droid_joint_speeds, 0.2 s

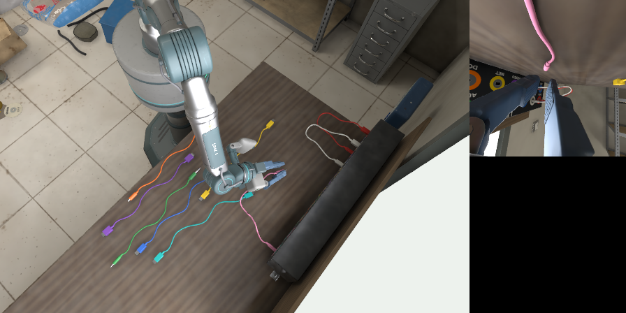R joints 39 61 94 -104 -65 37, 608 -189 44, 54 70 -48, -73 66 14, 16. Torso joints 258. Base. Camera 658 -609 1067, -18 34 -92, 87 50 1

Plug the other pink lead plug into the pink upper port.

[0.00, 0.21, -0.12, 0.05, 0.00, -0.10, 0.82, 0.000, 0.000, 0.000, 0.00]
